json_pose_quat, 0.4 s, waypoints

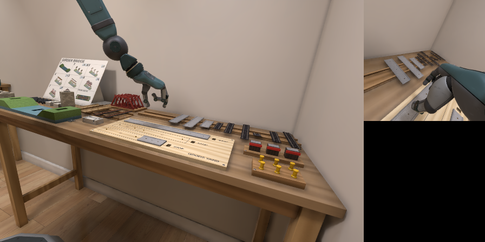R 272 -540 102, 31 -6 -95, -5 -100 5, 32, tips 15 14 125, 15 79 125, 6 44 74. Base. Camera -379 -624 226, 96 -3 -27, -1 -100 8
{"arm": {"position": [0.272, -0.540, 0.102], "rotation": [0.028, 0.987, -0.022, 0.159], "gripper": 0.032, "thumb": [0.015, 0.014, 0.125], "index": [0.015, 0.079, 0.125], "middle": [0.006, 0.044, 0.074]}, "base": [0.000, 0.000, 0.000]}

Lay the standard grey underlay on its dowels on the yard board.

{"arm": {"position": [0.271, -0.540, 0.102], "rotation": [0.027, 0.987, -0.021, 0.159]}, "base": [0.112, -0.006, -0.106]}
